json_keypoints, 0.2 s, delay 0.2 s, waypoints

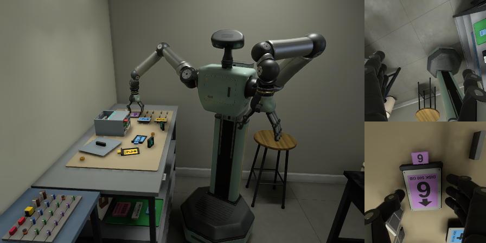R 61 -748 42, 1 0 -100, -53 85 0, 71, tips 0 -45 145, 23 43 147, 0 43 147, -23 43 146. L 495 341 331, 0 0 -100, 0 -100 0, 126, tips 0 76 145, 23 -74 147, 0 -74 147, -23 -74 147. Base. Camera 1375 551 718, -77 -50 -39, -55 84 2
{"right": {"points": [60.3, -748.1, 161.9, 85.1, -786.5, 42.1, 36.8, -709.9, 41.7], "thumb": [0.0, -44.9, 144.9], "index": [23.0, 43.1, 146.6], "middle": [0.0, 43.4, 146.6], "ring": [-23.0, 42.9, 146.5]}, "left": {"points": [494.8, 340.6, 450.5, 494.6, 267.7, 330.5, 494.6, 413.8, 330.6], "thumb": [0.0, 75.7, 144.9], "index": [23.0, -74.1, 146.5], "middle": [0.0, -74.1, 146.5], "ring": [-23.0, -74.1, 146.5]}, "base": [0.0, 0.0, 0.000]}

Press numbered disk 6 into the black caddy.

{"right": {"points": [62.0, -746.9, 159.9, 83.1, -779.5, 40.0, 42.2, -714.7, 39.7], "thumb": [0.0, -35.9, 145.0], "index": [23.0, 34.4, 146.6], "middle": [0.0, 35.4, 146.7], "ring": [-23.0, 35.1, 146.5]}, "left": {"points": [495.0, 341.1, 450.0, 494.8, 268.0, 330.0, 494.9, 414.1, 329.9]}, "base": [-0.1, -0.1, 0.000]}
